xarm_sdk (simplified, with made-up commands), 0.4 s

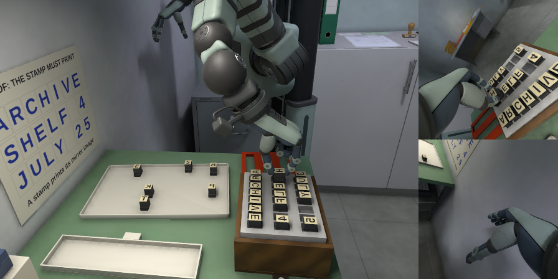R 282 -139 251, 0 0 -100, 100 0 0, 81, tips 13 -10 103, 18 89 104, 3 90 105, -11 90 102. L 273 516 112, -2 -4 -100, 88 -48 0, 7, tips 13 -25 104, 13 -51 105, 6 -38 52, -9 -36 46. Base. Camera 547 906 425, -30 -83 -47, -93 37 -5
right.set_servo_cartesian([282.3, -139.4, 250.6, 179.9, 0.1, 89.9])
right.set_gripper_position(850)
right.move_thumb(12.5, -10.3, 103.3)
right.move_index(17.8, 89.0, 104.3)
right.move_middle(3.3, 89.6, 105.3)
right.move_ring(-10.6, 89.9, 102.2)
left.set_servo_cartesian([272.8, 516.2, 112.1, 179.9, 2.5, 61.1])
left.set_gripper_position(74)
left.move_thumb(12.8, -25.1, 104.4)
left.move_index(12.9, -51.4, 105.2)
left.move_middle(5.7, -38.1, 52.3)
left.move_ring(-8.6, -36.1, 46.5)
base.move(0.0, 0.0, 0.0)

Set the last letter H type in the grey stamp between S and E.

right.set_servo_cartesian([282.4, -139.5, 250.5, 179.9, 0.1, 89.9])
left.set_servo_cartesian([273.5, 517.6, 111.0, 179.2, 2.9, 61.3])
left.set_gripper_position(0)
left.move_thumb(13.5, -36.9, 101.4)
left.move_index(15.0, -40.8, 102.2)
left.move_middle(5.7, -37.6, 52.6)
left.move_ring(-8.6, -36.1, 46.4)
base.move(-0.1, 0.0, 0.0)
